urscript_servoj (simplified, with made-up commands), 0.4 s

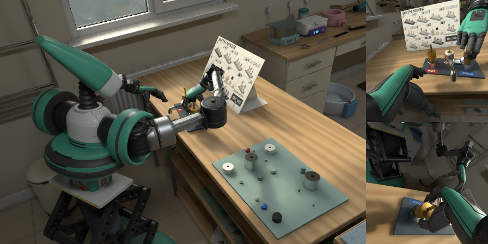R joints 104 41 -90 72 128 -88 -87, 549 -160 89, 0 0 -100, -46 89 1, 43, tips 15 18 125, 24 76 125, 7 76 125, -10 41 66, -21 39 59. L joints 45 36 -31 117 50 -73 42, 529 54 73, -6 -46 -89, -97 23 -5, 96, tips 15 12 123, 21 -106 124, 4 -106 125, -13 -107 122, -28 -104 102. Torso joints 168. Base. Camera -527 -834 927, 67 47 -58, 51 -85 -10
right: servoj([1.8114, 0.7126, -1.5795, 1.2513, 2.2314, -1.5399, -1.5180])
right: rq_move(140)
right: set_thumb([0.015, 0.018, 0.125])
right: set_index([0.024, 0.076, 0.125])
right: set_middle([0.007, 0.076, 0.125])
right: set_ring([-0.010, 0.041, 0.066])
right: set_little([-0.021, 0.039, 0.059])
left: servoj([0.7933, 0.6234, -0.5381, 2.0498, 0.8793, -1.2720, 0.7415])
left: rq_move(0)
left: set_thumb([0.015, 0.012, 0.123])
left: set_index([0.021, -0.106, 0.124])
left: set_middle([0.004, -0.106, 0.125])
left: set_ring([-0.013, -0.107, 0.122])
left: set_little([-0.028, -0.104, 0.102])
set_torso([0.168])
set_base([0.000, 0.000, 0.0000])

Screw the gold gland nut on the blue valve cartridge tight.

right: servoj([1.8366, 0.4683, -1.6245, 0.9732, 2.1726, -1.9126, -2.0694])
right: rq_move(198)
right: set_thumb([0.015, 0.022, 0.124])
right: set_index([0.024, 0.074, 0.125])
right: set_middle([0.007, 0.072, 0.125])
right: set_ring([-0.010, 0.040, 0.066])
left: servoj([0.7966, 0.6220, -0.5386, 2.0525, 0.8785, -1.2760, 0.7446])
set_base([0.000, 0.000, 0.0001])
